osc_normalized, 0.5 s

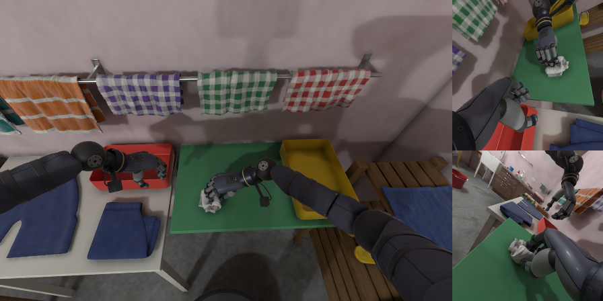R 469 33 846, -3 34 -94, -8 94 35, 16, tips 16 35 123, 21 64 125, 4 67 125, -13 63 121, -28 65 109. L 488 239 943, 0 0 -100, -61 79 0, 38, tips 15 -21 124, 21 -74 125, 4 -73 125, -13 -74 121, -28 -75 109. Base. Head 0 50. Camera 127 0 1528, 64 0 -77, 0 -100 0

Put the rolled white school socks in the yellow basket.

[-0.001, 0.018, 0.002, -0.057, -0.016, -0.001, 0.99, 0.004, 0.079, -0.026, -0.004, -0.055, -0.017, -0.001, -0.028, -0.010, 0.004, -0.017, 0.003, 0.006, -0.013, 0.000, 0.000, 0.000, 0.000, 0.000, 0.000, 0.000, 0.22, 0.000, 0.000, 0.000, 0.000, 0.000, 0.000, 0.000, 0.000, 0.000, 0.000, 0.000, 0.000, 0.000, 0.000, 0.000, 0.000, 0.000, 0.000, 0.000, 0.000]
